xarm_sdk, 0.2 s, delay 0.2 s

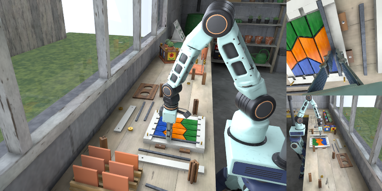R 355 -83 47, 1 -15 -99, -1 99 -15, 12. Base. Camera 246 835 708, 23 -87 -43, -96 -26 1
arm.set_servo_cartesian([354.8, -83.2, 46.8, -171.3, 0.4, -179.5])
arm.set_gripper_position(71)
base.move(0.0, 0.0, 0.0)

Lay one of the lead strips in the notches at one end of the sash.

arm.set_servo_cartesian([354.8, -83.2, 46.8, -171.3, 0.3, -179.5])
arm.set_gripper_position(159)
base.move(0.0, -0.1, 0.0)
